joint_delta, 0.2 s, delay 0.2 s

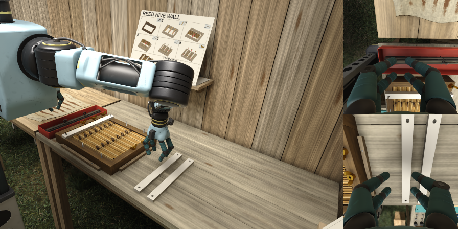R joints 89 69 -122 114 -105 60 -43, 383 -306 86, 0 1 -100, 2 -100 -1, 44, tips 19 -30 131, 19 30 131, -19 30 131, -19 -30 131. L joints 67 87 -98 136 -114 70 55, 294 298 125, 0 0 -100, 100 2 0, 16, tips 19 16 131, 19 -16 131, -19 -16 131, -19 16 131. Torso joints 813. Base. Camera -219 -768 633, 74 50 -44, 59 -81 7

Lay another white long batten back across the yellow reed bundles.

R443475487435479437484501t500499500i500500500m500500500r500500500 L500500500501499501501501t500500500i500499500m500500500r500500500 B500500500
